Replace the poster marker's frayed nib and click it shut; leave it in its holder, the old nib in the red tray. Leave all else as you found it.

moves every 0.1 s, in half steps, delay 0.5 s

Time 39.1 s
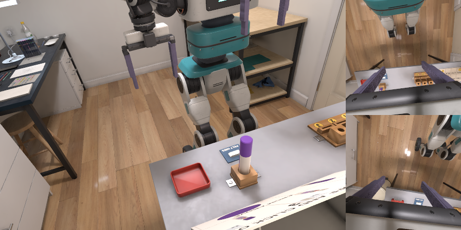C536 R477584414500600500595500531128e424505467 L569560433500600500595500531128e636505466

hold
B505500495
B517500483
B533499467
R499504496 B545498455
L499502496 B550498451
B548498453
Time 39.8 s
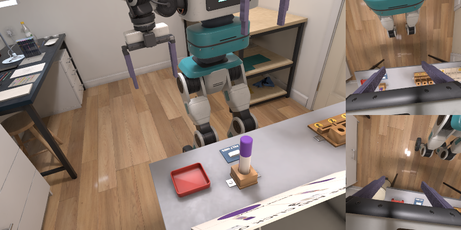C536 R477584414500600500595500531128e424505467 L569560433500600500595500531128e636505466

R500498502 B539498461
B525499474
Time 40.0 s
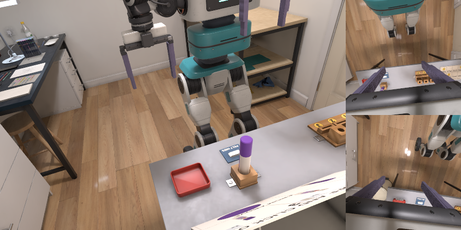C536 R474584412500600499596500527128e424505466 L568559428500600499596500527128e635504461

hold
R502498502 L501498504
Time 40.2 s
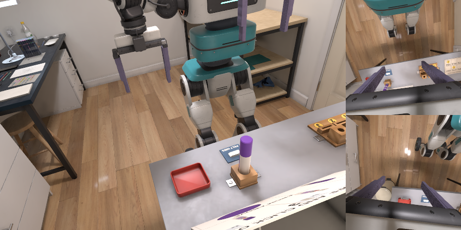C536 R469584407500600500598500520128e423505465 L563560415500600500598500520128e634504445

hold
hold
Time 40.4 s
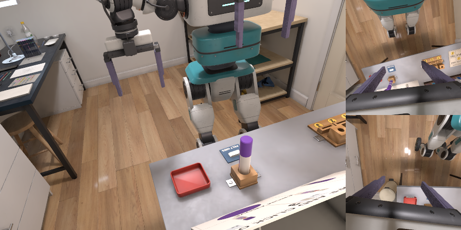C536 R464584402500600500599500513128e422505464 L559560404500600500599500513128e631504428

hold
hold
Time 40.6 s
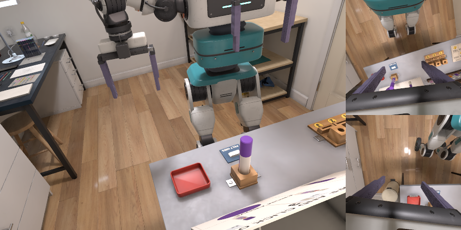C536 R461585400500600500600500510128e421505463 L556560398500600500600500510128e628505418

R502500498498500500460 L500500500500500500460
R510500490493496496460 L500508490495506503460
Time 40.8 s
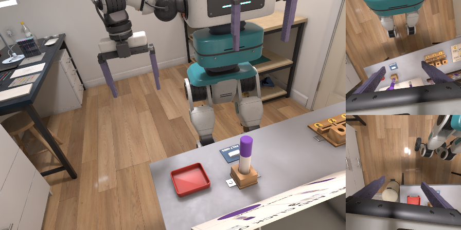C536 R462584401500600500599500510128e421505463 L556559400500600500599500510128e628505418

R523500478483490494460 L498520479488514508460
R538498463469482492460 L496534462476522516500
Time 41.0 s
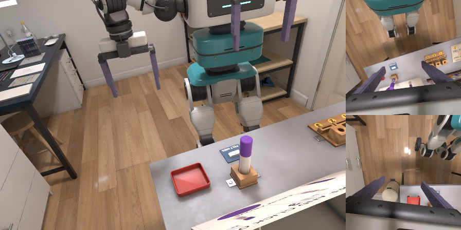C536 R461584401500600500599500510128e421505463 L556560400500600500599500510128e628505418

R553496450458476487475 L495544448467532520460
R564494440452474484500 L492550441465538523460
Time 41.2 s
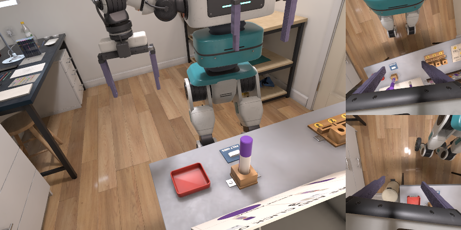C536 R462584401500600500599500510128e421505463 L556560400500600500599500510128e628505418

R568492437451472482500 L490554439462540525472
R570490437449472481500 L491554437460540524500
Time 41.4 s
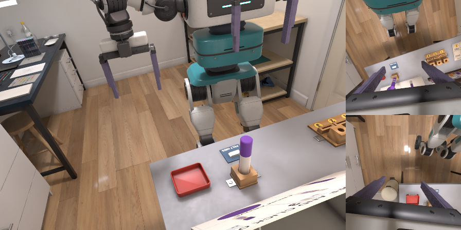C536 R463584399502600495599499512116e421506464 L556561398498600497600502507128e629505418

R569490443450474484500 L491548443463536523500e563562519
R543492468469484490500 L495528466478522516500e539512520
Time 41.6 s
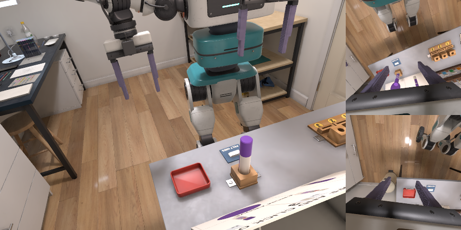C536 R468584394506598482598497521085e419509465 L555565393491599487600509496092e633508418

R514496491 Le511460517
Le497436516
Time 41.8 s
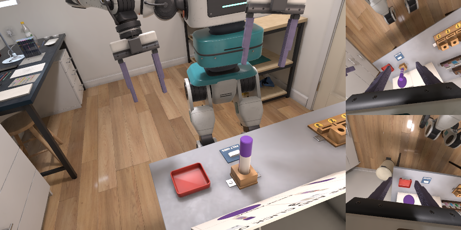C536 R475583387515593465595496531080e417515468 L554571386479595476596516479086e640514418

Le489434516
Le486436518
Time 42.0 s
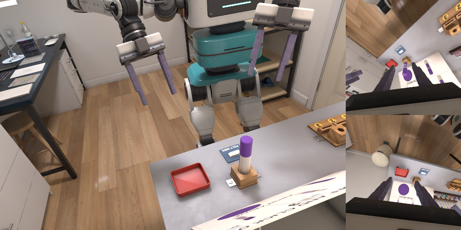C536 R483582381526583450591497542080e416519469 L553577380466588467590520462060e647522420

L500500500500500500500e482434519
R498500500 L500500500e478438518
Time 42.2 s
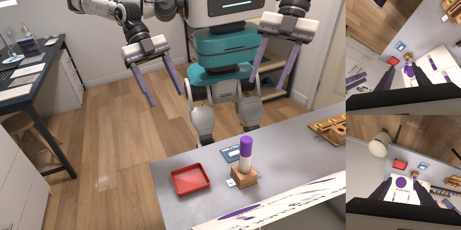C536 R487582378531578445588498547080e415520470 L553580377460584464587522455060e652524422

Le474442519
R511500494496500499480 L500506492495504503500e483462515
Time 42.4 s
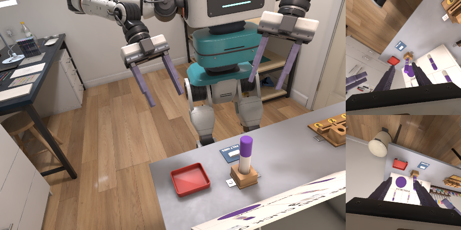C536 R487582378531578445588498547080e415520470 L553579377460584463587522455060e652517424

R535498481490498498500 L497520475484516509500e508504502
R553498470485498495500 L495532464477524514500
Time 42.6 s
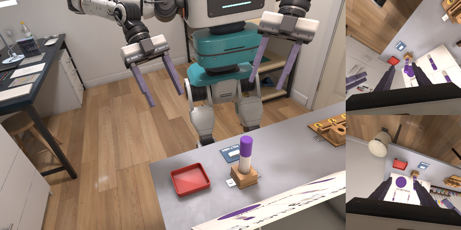C536 R487582378531578445589498546080e415520470 L553579377460584463587522455060e650510425

R552498468487502495500 L495532464476526516500
R546496475492506498500 L494526470479522514500
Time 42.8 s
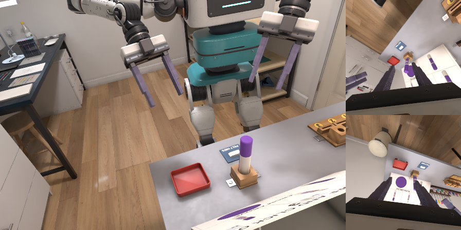C536 R487582378531578445589498546080e415520470 L553579377460584463587522455060e648503428

R543496480498508500500e539630420 L495522474481518512500
R543498480500508500500e543574423 L497522475483518513500
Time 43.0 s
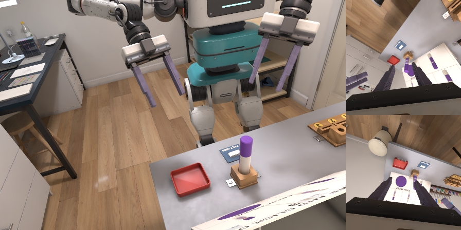C536 R489581377531576443588499547080e415521469 L552580375457582462585522452060e646498429

R545500479500508500500e546552426 L497524473481520512500
R563500474500512500500e571558404 L496532462474526517500
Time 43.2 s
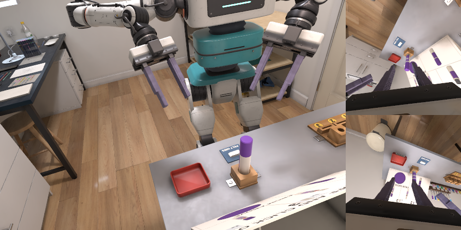C536 R495581373533572439588500547060e414531464 L552584371449576459578522441060e648502428

R578500467500516500500 L494540452467532522500e475532472
R586504461500516500500 L492544449463536523500e477570465
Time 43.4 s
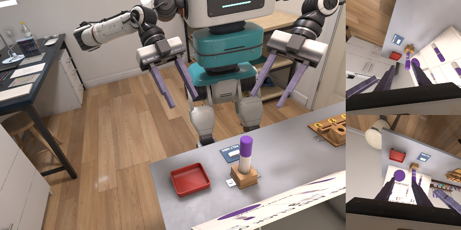C536 R500581371532571437589500545060e417550455 L551587368441569458572521434060e651508427

R586512461498516500500 L489552457467536522500e479598465
R565532464498512500500 L479556465474526517500e477610471
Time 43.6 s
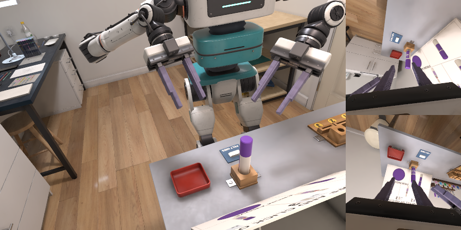C536 R505581369530571436591500542060e421559447 L551590365435564458566519427060e653512426

R538554467500506500500e525516489 L469560473483514511500e474602478
R517552475e513524507 L469548481492506507500e474572486
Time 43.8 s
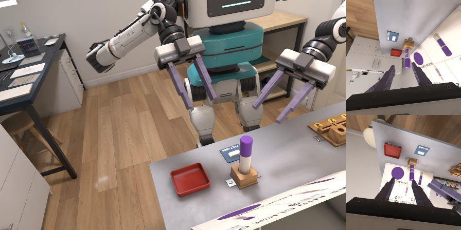C536 R512581365527571435593500537060e429565436 L550594361426554459556515418060e651514424

R508538483e508526512 L478534489
R504522493 L489516494
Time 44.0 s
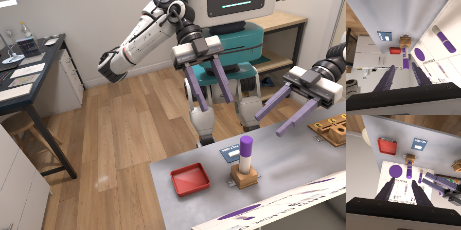C536 R522581361522571433595500531060e441570424 L549599355417542464542507410060e648521420

hold
hold
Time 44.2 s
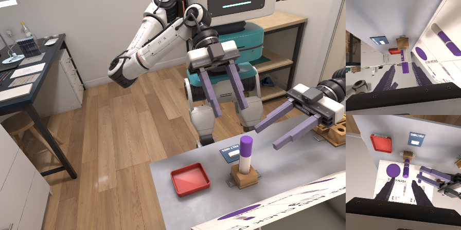C536 R528586357519571432596500527060e450573418 L547606352411535469533501406060e645532417

hold
R503506495 L493502496500498500487
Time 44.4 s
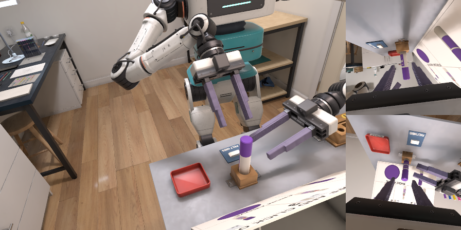C536 R530591354519571432596500527060e452576418 L543611350410532471531500405060e642541415

R507514485500500500487 L485504493
R513522476 L474510488500500498500
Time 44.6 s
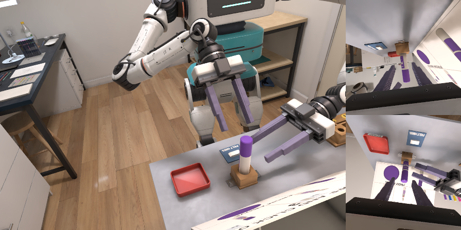C536 R530593353519571432596500527060e452577419 L542612350410532470531500405060e640543415

R515530468 L466514485
R513532468 L460516486
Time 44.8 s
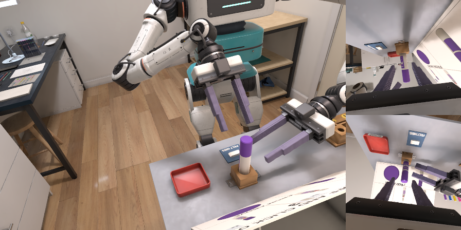C536 R530593354519571432596500527060e452577420 L542612350410532470532500405060e641543415

R510530471 L462514486
R507522477 L472510488
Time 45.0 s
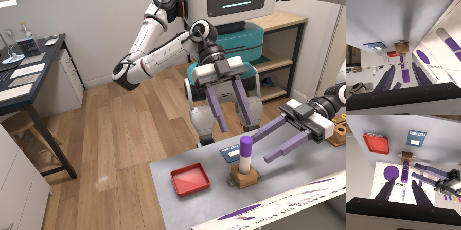C536 R530594353519571432596500527060e452577420 L541613349410532470532500405058e640544415

R505514487 L483506492
R501506494 L493502496
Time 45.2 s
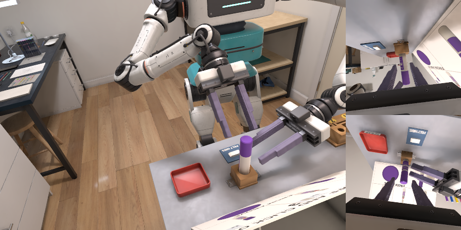C536 R532597349519571432596500527059e454578419 L538614348410533470532500405047e637545414

R500502498
hold
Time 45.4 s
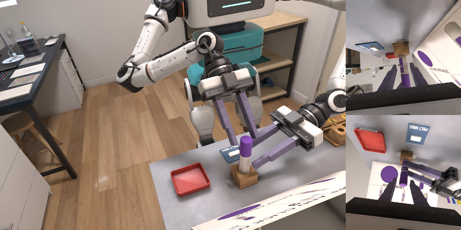C536 R533601346519571432596500527047e456580419 L534616346410533470532500405047e633547412

R500500500500500500460 L500500500500498500460
R500500500500500500460 L500500500500498500460
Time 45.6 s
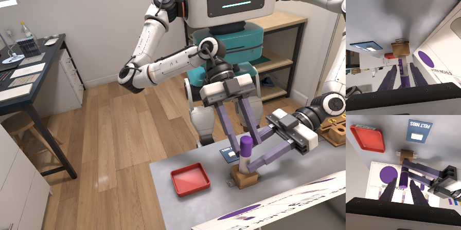C536 R534603344519571432596500527047e457580419 L531616345410533470532500405047e629548412

R500500500500500500460 L500500500500500500460
L500500500498500500461
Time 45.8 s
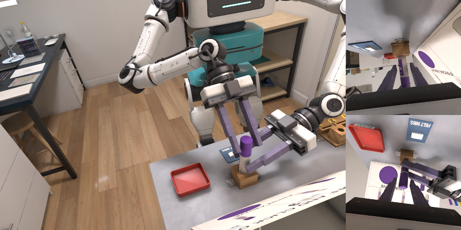C536 R534603343519571432596500527047e457581419 L530617345411533470532500405047e628549411

R500500500500500500468
hold
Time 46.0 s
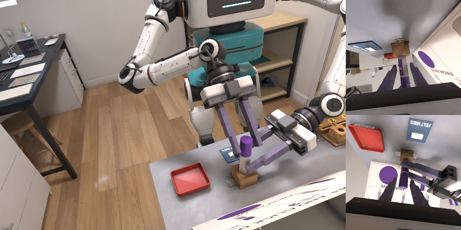C536 R534603343519571432596500527047e457581419 L530617345411533469532500405047e628549411

L500500500500502500500
hold
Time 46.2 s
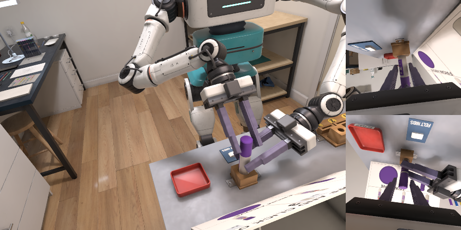C536 R534603343519571432596500527043e457581419 L530617345411533469533500406029e629549412

hold
hold
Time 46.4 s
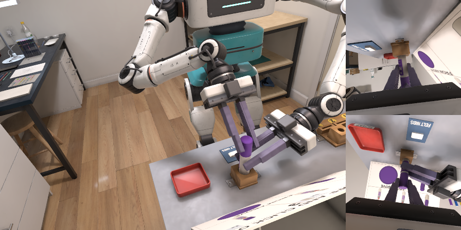C536 R534603343520571432596500527029e457581419 L530617345411533469533500406026e629549412

hold
R500494500
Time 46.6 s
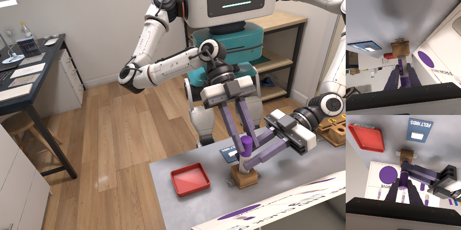C536 R534603343519571432596500527029e457581419 L530617345411533469533500406026e629549412

R500488500
R500476500
R500460502
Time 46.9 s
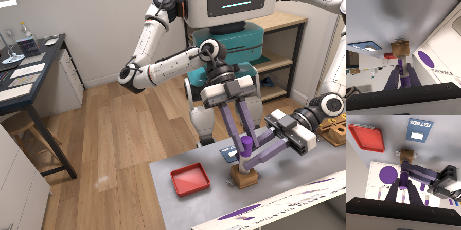C536 R534603343519571432596500527029e457581419 L530617345411533469533500405026e628549411

R497444505
R492440507
R479452522
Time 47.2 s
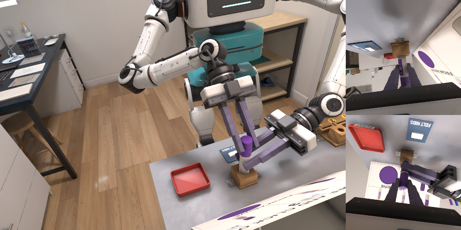C536 R534603343519571432596500527029e457581419 L530616345411533469532500405026e628549411

R463472541e460484514
R448502553
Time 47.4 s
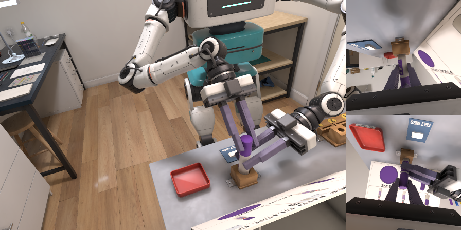C536 R534601343519570432596500527029e457580418 L530616345411533469533500405026e629548411

R443530558
R451560551
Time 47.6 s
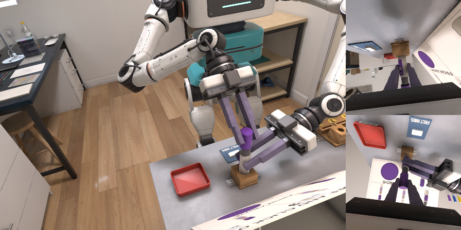C536 R534595343519570432596500527029e458578416 L530617345411533470532500405026e628549411

R458580542
R464592535
